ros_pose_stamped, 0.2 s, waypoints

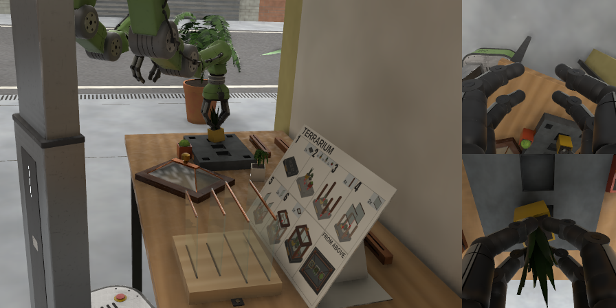R 503 84 101, 1 0 -100, -94 34 0, 3, tips 19 -8 146, 18 11 146, -18 8 146, -18 -8 146. L 401 418 202, 0 0 -100, 100 2 0, 33, tips 18 25 146, 18 -24 147, -18 -24 147, -18 25 147. Base. Camera -525 -1392 672, 56 75 -36, 81 -58 6
right_pose: {position: {x: 0.5028, y: 0.0840, z: 0.1006}, orientation: {x: -0.576, y: 0.818, z: 0.000, w: 0.003}}
right_gripper: {position: 0.0032}
right_thumb: {thumb_x: 0.0190, thumb_y: -0.0079, thumb_z: 0.1457}
right_index: {index_x: 0.0184, index_y: 0.0113, index_z: 0.1461}
right_middle: {middle_x: -0.0184, middle_y: 0.0076, middle_z: 0.1459}
right_ring: {ring_x: -0.0184, ring_y: -0.0083, ring_z: 0.1462}
left_pose: {position: {x: 0.4008, y: 0.4184, z: 0.2017}, orientation: {x: -0.700, y: -0.714, z: 0.002, w: 0.000}}
left_gripper: {position: 0.0334}
left_thumb: {thumb_x: 0.0184, thumb_y: 0.0250, thumb_z: 0.1464}
left_index: {index_x: 0.0184, index_y: -0.0244, index_z: 0.1467}
left_middle: {middle_x: -0.0184, middle_y: -0.0244, middle_z: 0.1467}
left_ring: {ring_x: -0.0184, ring_y: 0.0247, ring_z: 0.1467}
base: {forward: 0.0000, left: 0.0000, turn_left: 0.000}

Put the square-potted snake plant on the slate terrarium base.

right_pose: {position: {x: 0.5033, y: 0.0846, z: 0.1057}, orientation: {x: -0.558, y: 0.830, z: 0.015, w: 0.006}}
right_thumb: {thumb_x: 0.0184, thumb_y: -0.0047, thumb_z: 0.1462}
right_index: {index_x: 0.0184, index_y: 0.0138, index_z: 0.1469}
right_middle: {middle_x: -0.0184, middle_y: 0.0044, middle_z: 0.1462}
right_ring: {ring_x: -0.0184, ring_y: -0.0042, ring_z: 0.1461}
left_pose: {position: {x: 0.4012, y: 0.4184, z: 0.2016}, orientation: {x: -0.700, y: -0.714, z: 0.002, w: 0.000}}
left_gripper: {position: 0.0341}
left_thumb: {thumb_x: 0.0184, thumb_y: 0.0255, thumb_z: 0.1468}
left_index: {index_x: 0.0184, index_y: -0.0247, index_z: 0.1468}
left_middle: {middle_x: -0.0184, middle_y: -0.0247, middle_z: 0.1468}
left_ring: {ring_x: -0.0184, ring_y: 0.0250, ring_z: 0.1468}
base: {forward: 0.0001, left: 0.0000, turn_left: 0.000}
